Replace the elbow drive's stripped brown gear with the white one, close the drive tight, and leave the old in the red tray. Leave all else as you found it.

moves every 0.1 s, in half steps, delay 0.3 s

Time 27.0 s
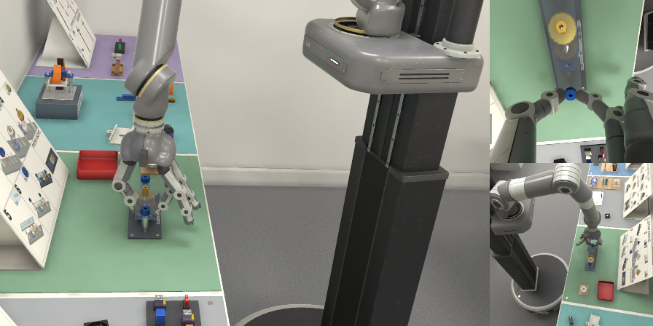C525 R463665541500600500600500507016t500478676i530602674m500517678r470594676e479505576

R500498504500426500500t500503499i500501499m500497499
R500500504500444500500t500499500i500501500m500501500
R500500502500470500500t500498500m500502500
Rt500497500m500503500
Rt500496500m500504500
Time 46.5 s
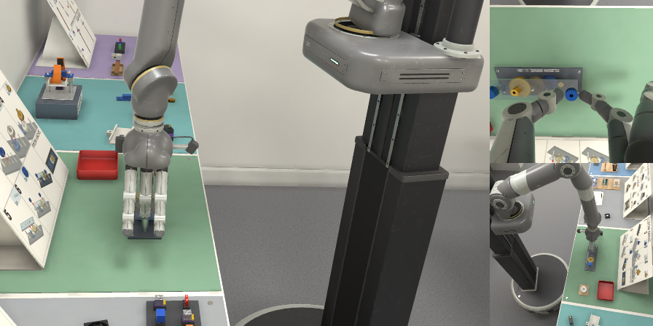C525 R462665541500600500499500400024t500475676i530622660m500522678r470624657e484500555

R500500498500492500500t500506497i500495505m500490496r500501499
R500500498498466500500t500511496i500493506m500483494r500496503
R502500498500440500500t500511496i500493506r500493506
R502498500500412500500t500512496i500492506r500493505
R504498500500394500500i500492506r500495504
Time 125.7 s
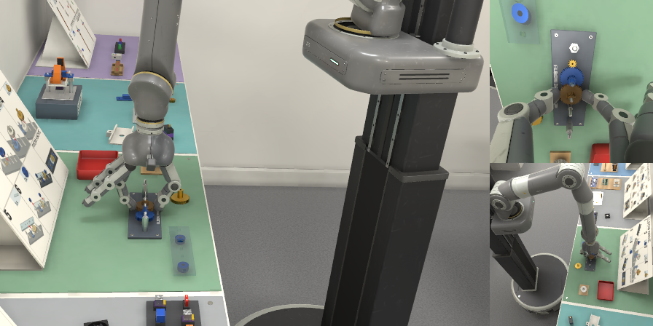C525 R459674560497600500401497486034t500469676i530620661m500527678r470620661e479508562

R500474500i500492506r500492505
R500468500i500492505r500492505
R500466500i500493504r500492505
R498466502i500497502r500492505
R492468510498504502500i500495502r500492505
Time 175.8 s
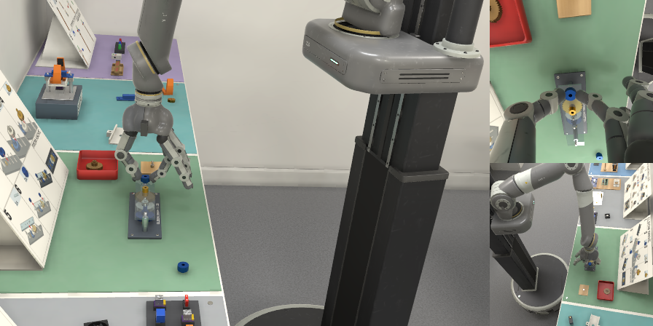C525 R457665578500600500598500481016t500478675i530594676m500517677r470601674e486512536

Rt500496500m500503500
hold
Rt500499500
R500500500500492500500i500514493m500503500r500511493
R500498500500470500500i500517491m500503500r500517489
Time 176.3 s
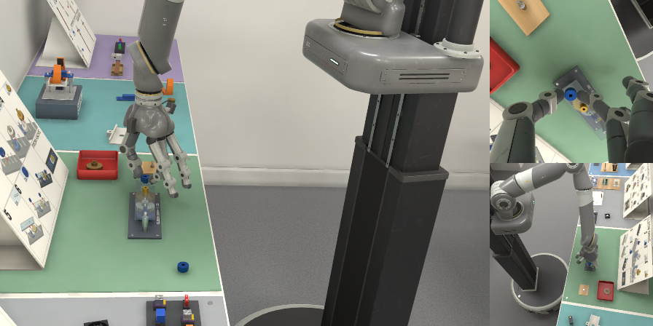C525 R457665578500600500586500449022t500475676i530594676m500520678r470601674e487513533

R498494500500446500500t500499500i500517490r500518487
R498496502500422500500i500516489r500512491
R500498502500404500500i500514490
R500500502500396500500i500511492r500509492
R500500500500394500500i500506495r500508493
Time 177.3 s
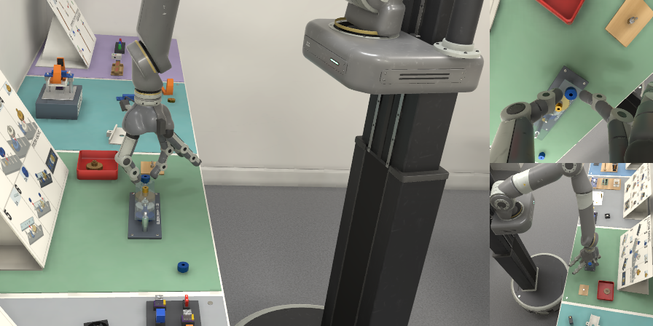C525 R457665578500600501569499572028t500473676i530623659m500524678r470624658e484506547

R500500498500388500500i500503497
R500500498500388500500r500502498
R500500502500390500500
R500502502498390498500
R500502500498390498500
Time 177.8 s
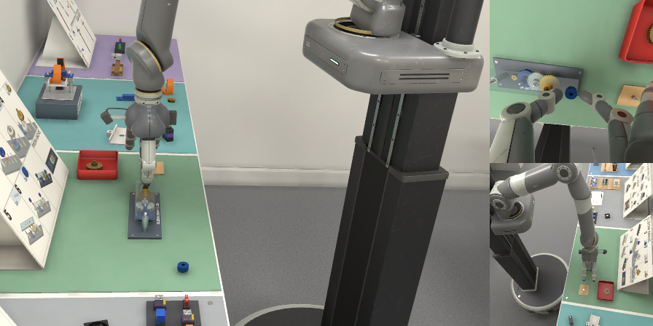C525 R457664578500600501467499594028t500473676i530623659m500524678r470623659e482501562

R500500500500390500500
R500500500500390500500
R500500498500390500500
R500500500500390500500
R500500502500390500500
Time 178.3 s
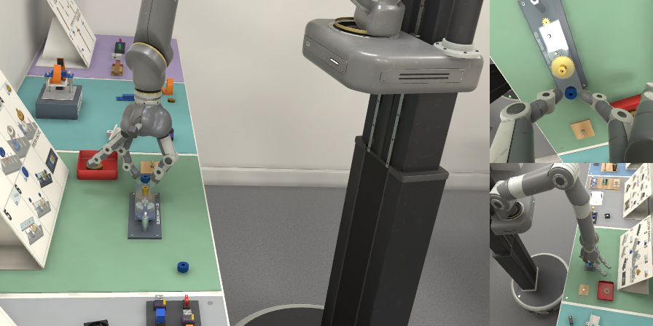C525 R457665578500600500400500503028t500473676i530622659m500524678r470623659e481500574

R500500500500390500500
R502500500500390500500
R502502500500390500500t500502500i500502498m500499500r500502498
R500504500500390500500m500496499r500501499
R500504500500392500500m500498500r500502498
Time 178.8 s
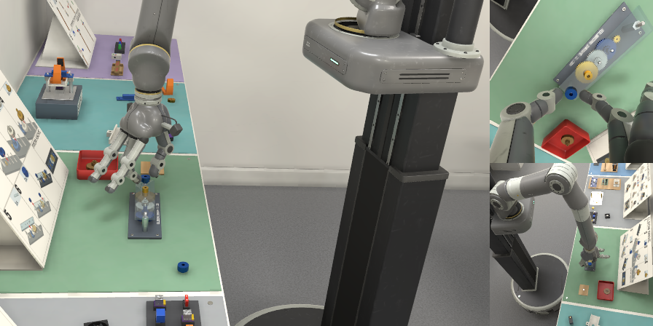C525 R457665578500600500442500419028t500473676i530622659m500524678r470623659e481500580

R502502498500412500500t500504500m500496500
R502500498500438500500t500504500m500496500
R500500500500468500500t500504500m500496500
R500500498500496500500t500499500m500496500
R500500498500524500500t500501500m500498500
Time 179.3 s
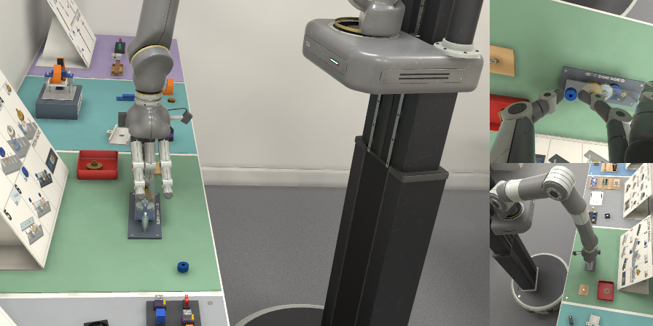C525 R457665578500600500534500406022t500476676i530621660m500521678r470622660e482501587

R500500498500550500500t500506498i500501499m500492497r500501499
R498500500500578500500t500511496i500497503m500486494r500496503
R498500500500600500500t500512495i500493506m500484493r500493506
R498500500500610500500t500512496i500492506r500492506
R498498500500610500500i500492506r500494504
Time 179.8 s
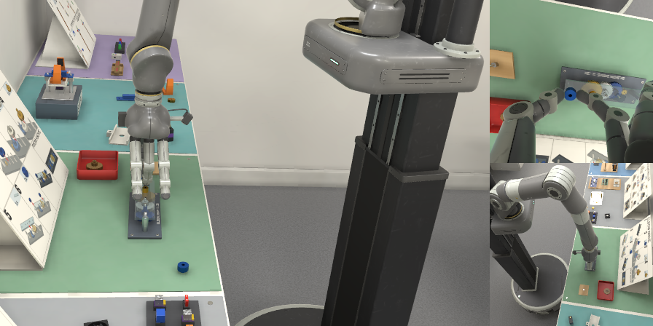C525 R457665578500600500516500401018t500477676i530621661m500518678r470621660e481501587

R498498500500610500500i500493505r500495503
R498500502500610500500i500493505r500494504
R498498502500610500500i500495503r500493505
R500498502500612500500i500498501r500493504
R500500502500612500500r500497502
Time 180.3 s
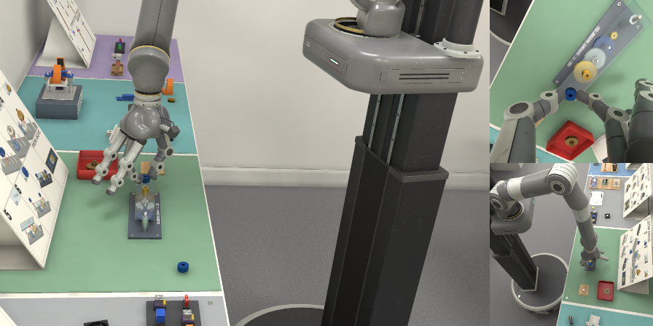C525 R457666578500600500421500438016t500478675i530610669m500517677r470610669e481500580

R500498502500610500500i500497501r500501499
R500498502500610500500i500496502r500499500
R500500502500610500500i500495503r500499500
R500498502500610500500i500494503r500497501
R502498502500610500500r500496502
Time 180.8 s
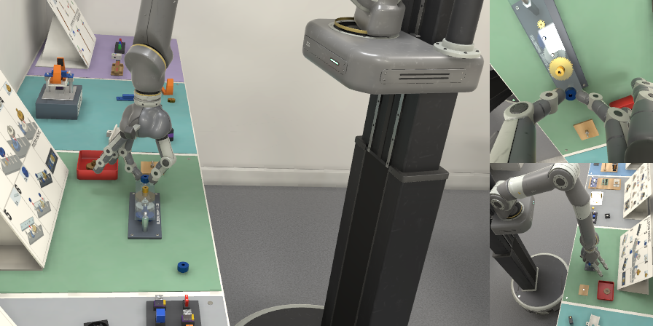C525 R457665578500600500414500552016t500478675i530604672m500517677r470604672e481501572

R502500502500610500500
R502498502500610500500i500497501m500485494r500495502
R502498502502610500500e506512438
R502500502502610500500i500497501r500497501
R502498500502610500500
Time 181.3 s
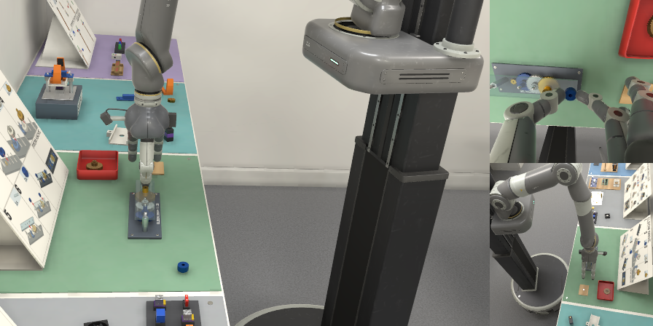C525 R457666579500600500495500600016t500478676i530598675m500517677r470599675e481502564

R502498500500610500500
R502500500500608500500
R502498500502606500500
R502498498502604500500
R502500498500602500500r500499501
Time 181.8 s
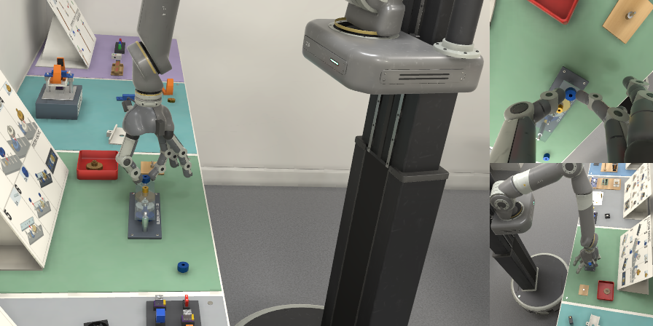C525 R457666578500600499586500551016t500478676i530595676m500517677r470596676e483506548

R502498500500590500500t500505498m500493497r500499500
R502498500500568500500t500499500m500501500r500500499
R500498498500542500500t500498500m500502500r500501500
R500500500500516500500t500497500m500503500r500501500
Rt500497500m500503500
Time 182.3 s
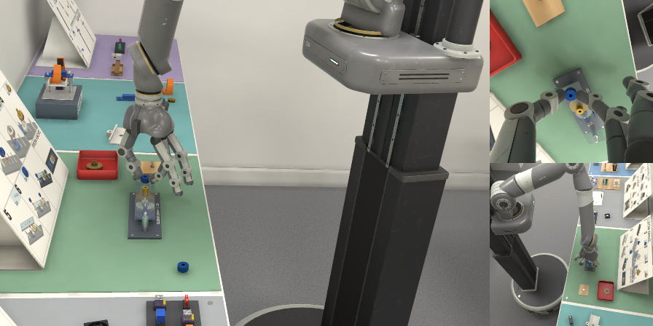C525 R457665578500600500590500456018t500477676i530595676m500518677r470595676e487513534

hold
Rt500499500i500511494m500503500r500510494
R500498500500486500500i500519489r500517490
R498494500500462500500i500520488m500502500r500517490
R498494502500434500500i500518488r500515490
R500498502500412500500i500513491r500512491
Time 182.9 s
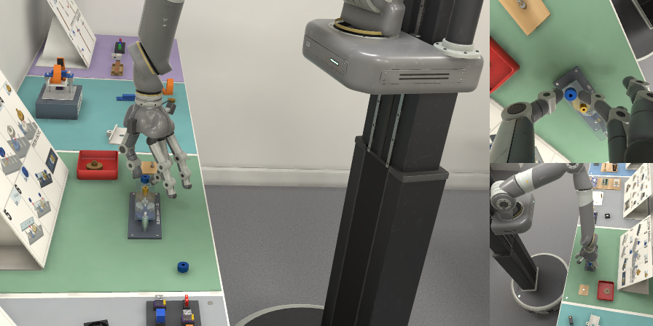C525 R457665578500600500587500451026t500474676i530599674m500523678r470600674e487513534

R500500500500400500500i500509493r500510492
R500500500500396500500r500507494
R500498500500394500500e489474552
R500498502500392500500i500501499
R500498502500390500500r500501499
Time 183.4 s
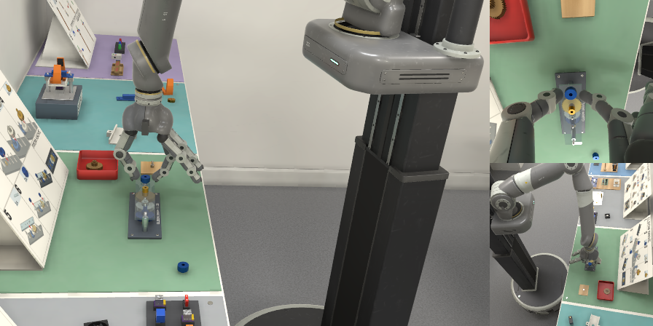C525 R457665578500600500599500515027t500474676i530623659m500524678r470620660e485509540

R500498500500388500500
R500498500500388500500
R500498500500388498500
R500498500498390498500
R500500500498390500500
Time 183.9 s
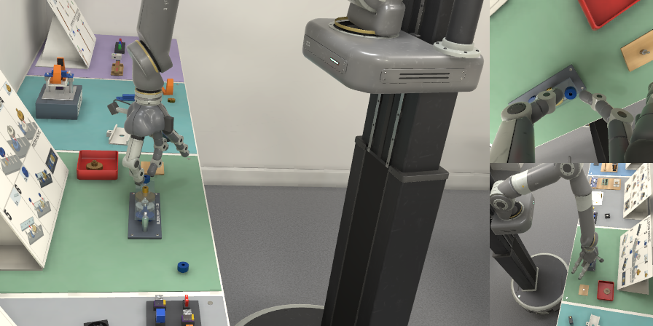C525 R457664578500600501534500594027t500474676i530624657m500524678r470624657e483503555

R500502500500390500500
R500502500500390500500
R500502498500390500500
R500500500500390500500
R500500500500390498500
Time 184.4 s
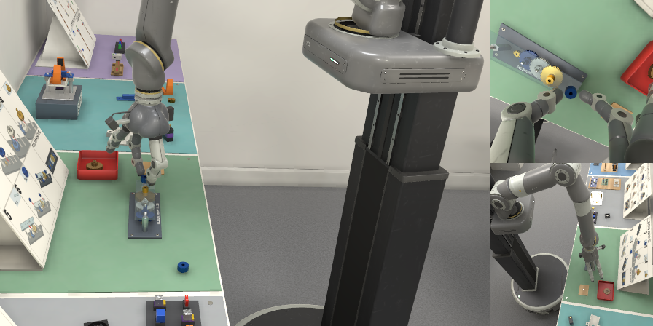C525 R457664578500600501424499565027t500474676i530624657m500524678r470624657e482500570

R500500500500390498500
R500500500500390500500
R500500502500390500500
R502500500500390500500
R500500498500390500500
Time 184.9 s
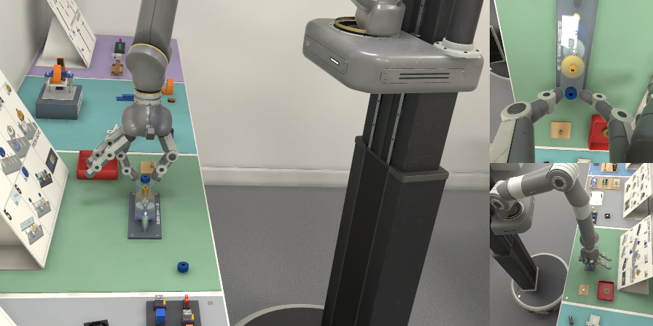C525 R457665578500600500404500473027t500474676i530624657m500524678r470624657e481500576

R500502500500390500500t500501500m500499500
R500504500500390498500t500505499i500498502m500494499r500498502
R502504502500400500500t500505500i500501500m500496500r500501500
R502502500500422500500t500505500m500496500
R502500498500448500500t500504501m500502501
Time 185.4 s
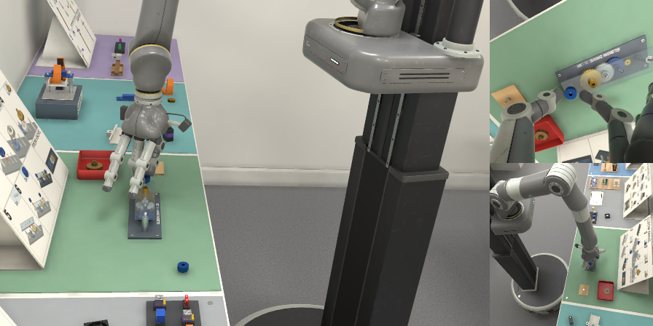C525 R457665578500600500480500402027t500474676i530624657m500524678r470624657e481500583

R500500498t500501500m500499500r500499501
R500500498500508500500t500505498i500498502m500492497r500497503
R500500498500534500500t500509496i500494505m500485495r500493506
R500500498500560500500t500511496i500490508m500484494r500492507
R498500498500588500500t500512495i500491507m500484494r500492507
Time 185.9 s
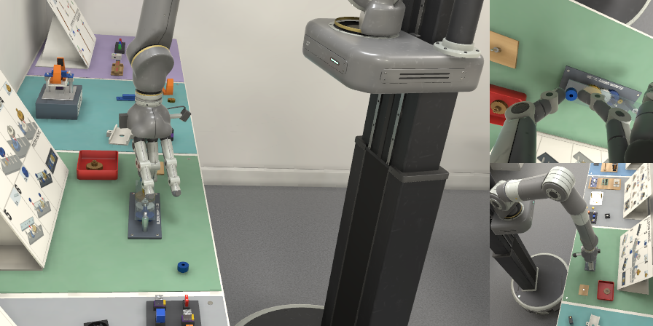C525 R457665578500600500543500410020t500478676i530624658m500521678r470625656e482501588

R498500498500606500500t500512496i500492506r500492506
R498500500500612500500i500492505r500492506
R498500500500612500500i500492505r500493505
R496498502500610500500i500492505r500493505
R496498502500610500500i500492505r500496503
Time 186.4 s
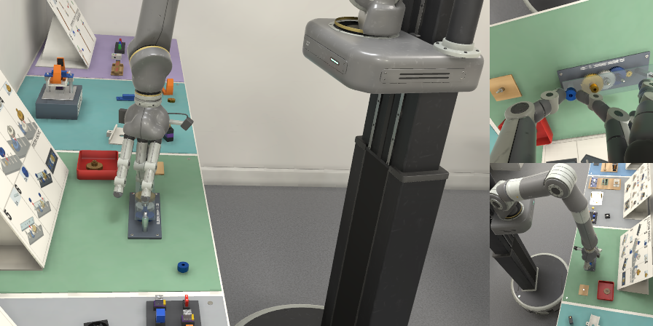C525 R457665578500600500478500403016t500479676i530614666m500518677r470615665e481501583

R498500502500612500500i500492505
R498500502500610502500
R498500502500610502500
R498500504500610500500
R500500504500610500500
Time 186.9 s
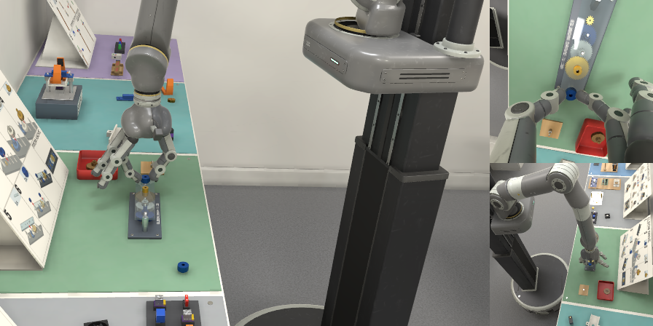C525 R457665578500600500401500487016t500479676i530601674m500518677r470607671e481501575

R500500504500610500500
R500502504500610500500e501506462
R500502502500612500500
R500502502502612500500
R500502502502610500500
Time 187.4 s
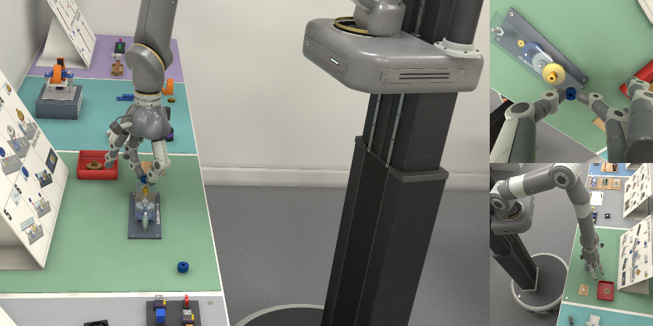C525 R457665578500600500442500581016t500478676i530599675m500517677r470607671e481501567

R500502502500610500500
R502500502500612500500
R506502500502612500500
R504502500502610500500
R506502496500608500500
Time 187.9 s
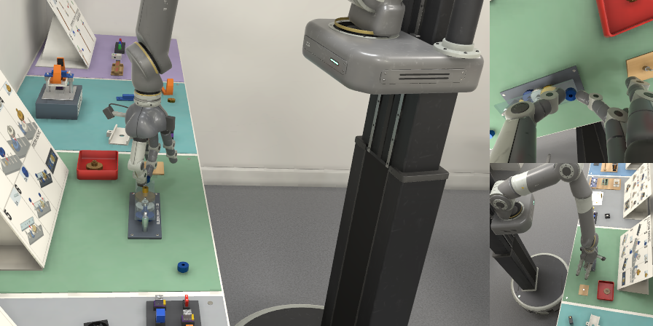C525 R457666579500600500535500594016t500478676i530599675m500517677r470607671e482504556

R504500498500606500500
R504502498500602498500
R504502494500598498500t500509497m500489496r500501499
R502500496502582500500t500503499m500496499r500501500
R502500496500560500500t500499500m500501500
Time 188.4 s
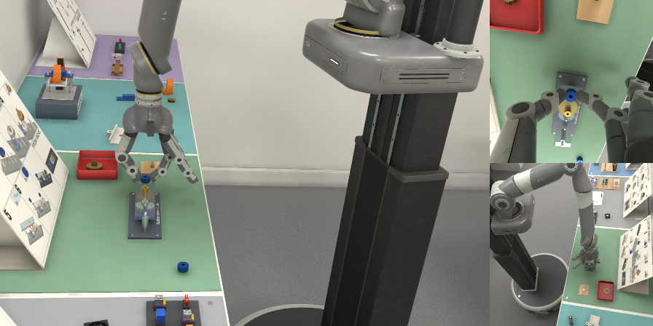C525 R457666579500600500600500504016t500479676i530599675m500518677r470607671e485511538

R502502498500532500500t500498500m500502500r500501499
Rt500497500m500503500
R502500500t500496500m500504500r500499501
Rt500494499i500512492m500505500r500509494
Ri500515491m500505500r500513491
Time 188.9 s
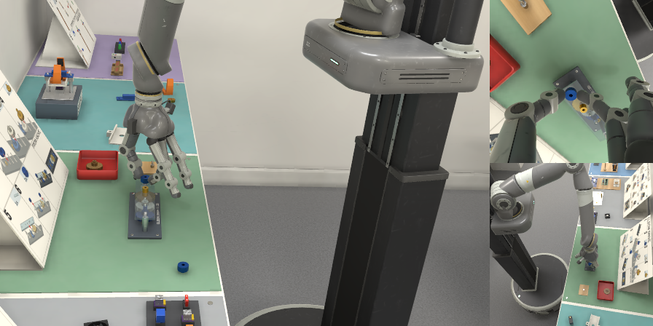C525 R457666578500600500586500449019t500477676i530599675m500520677r470606671e487514533

Rt500497500i500515490r500513490
R500498500t500499500i500514489r500509492
R502482498500496500500i500506495r500508493
R504468492500486500500i500507494r500505496
R509468476500458500500i500506495r500503497
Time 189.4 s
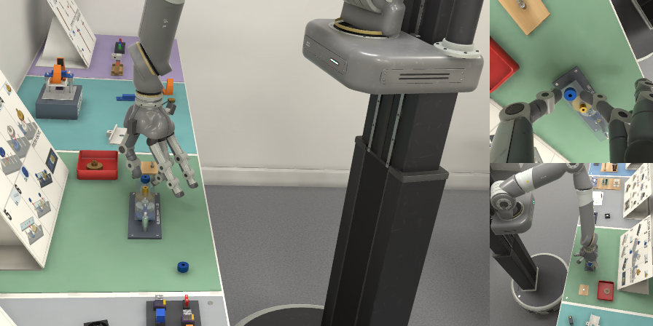C525 R457666578500600500586500449031t500471676i530614666m500525677r470616664e487514533

R517478460500428500500i500505496r500505496
R523488449500410500500e516460508
R524496445500404498500i500505496e512464510
R522498445500402498500i500505496e510470510
R522500443500402500500i500505496e510474510
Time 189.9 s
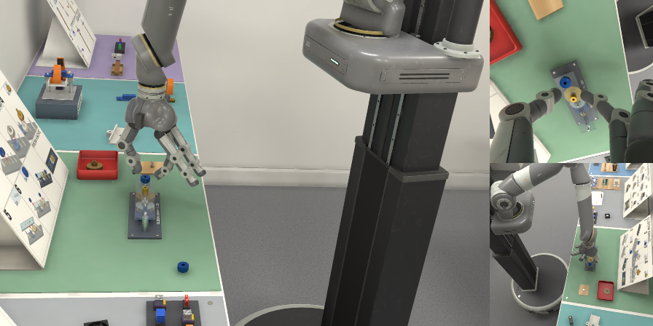C525 R460659573500600500598500479032t500471676i530616664m500526678r470621660e491506532

R524500443500402500500i500505496
R522498445500402500500
R522500445498402498500
R522500443498402498500i500502498
R524500443500402500500
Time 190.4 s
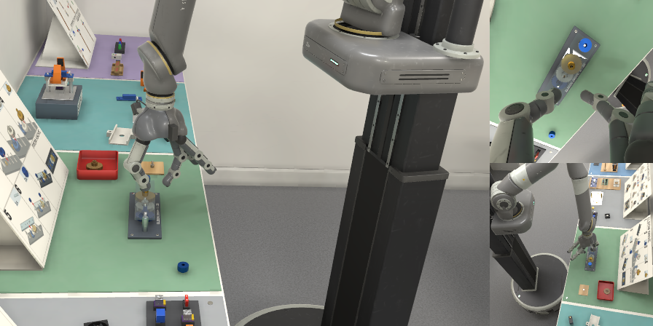C525 R466659557500600501573500568032t500471676i530623659m500526678r470624657e494497535

R522500441500402500500
R522500441500402500500
R522500441500402500500
R522500441498402498500
R522500441498404498500
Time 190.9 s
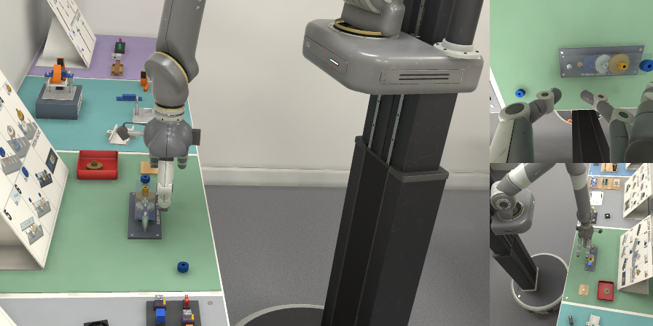C525 R473659540500600501475499597032t500471676i530623659m500526678r470624657e497493535

R522500443500404500500
R524500441500402500500
R524506441500404500500
R524516443500406500500
R521534451500418500500
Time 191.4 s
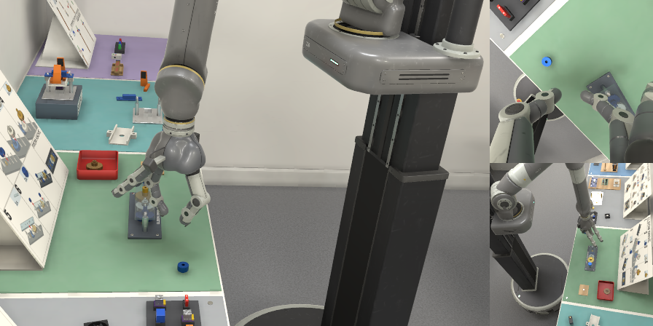C525 R480659523500600500406500534032t500471676i530623659m500526678r470624657e501493528

R515546460500436500500
R509546478500462500500
R506536492500486500500
R502520498498498500500
R500504500498500500500
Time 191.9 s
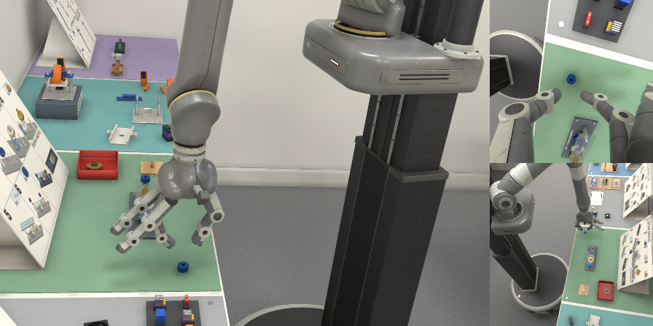C525 R485666510500600500408500462032t500471676i530623659m500526678r470624657e502500521

hold
hold
R500510502
R498518502
R498522500
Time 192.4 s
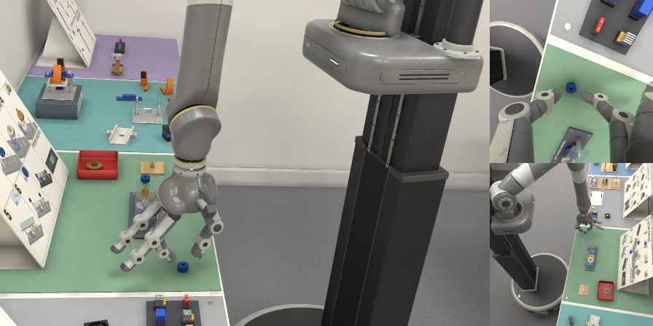C525 R486671509500600500411500455032t500471676i530623659m500526678r470624657e501504519

R500520498t500504500i500502498m500497500
R502518500t500505500m500496500
R500514500
R498510502t500505500m500496500
Rt500505500m500496500
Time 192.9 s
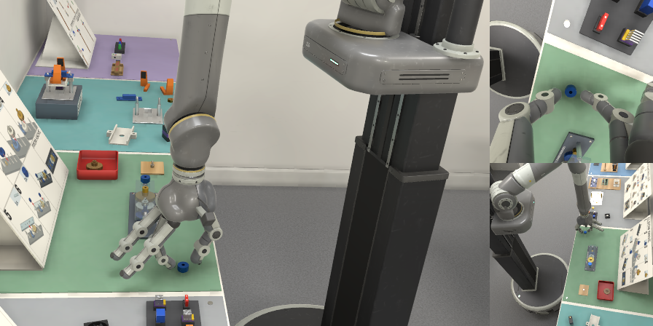C525 R486675509500600500410500455031t500471676i530623659m500526678r470624657e499508519

hold
R500500500t500505500m500496500
Rt500502499m500498499
Rt500505498i500499500m500491497r500497503
Rt500509496i500496504m500485494r500493506
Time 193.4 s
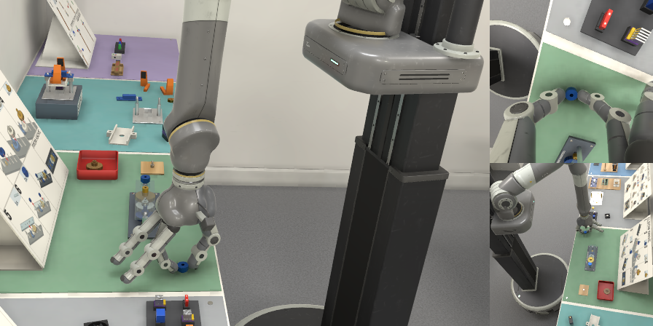C525 R486677509500600500410500455019t500478676i530622659m500520678r470624657e498510518

Rt500510496i500493506m500483494r500493506
R500496500t500511496i500493505r500492506
R500482500500498500500i500493505r500492506
R498464502500494500500i500494505r500492506
R496444508500478500500i500492505m500484494r500492505
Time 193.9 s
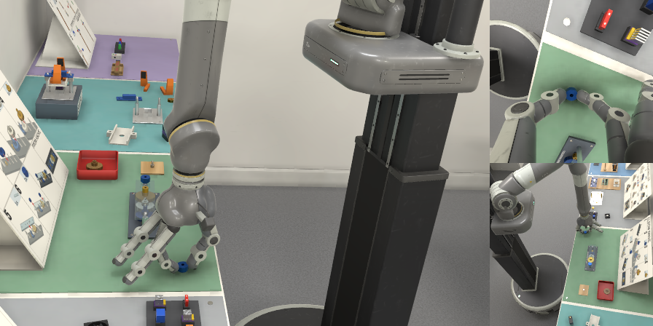C525 R486677509500600500410500455016t500479675i530617663m500519677r470619662e498510518

R490434514500456500500i500494504r500492505
R485440520500432500500i500498501
R481456525502412500500r500493504
R479472529502404498500
R481484529500402498500
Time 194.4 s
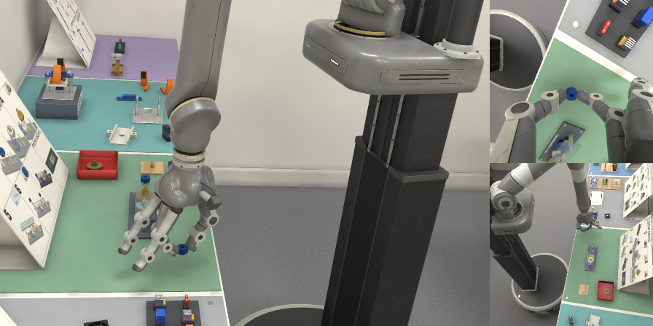C525 R485666511499600500420499440016t500480675i530604673m500519677r470607670e501500523

R479492531500402500500r500497502
R479498531500402500500
R481500529500402500500
R479500531502402500500r500500499
R479500533500404500500
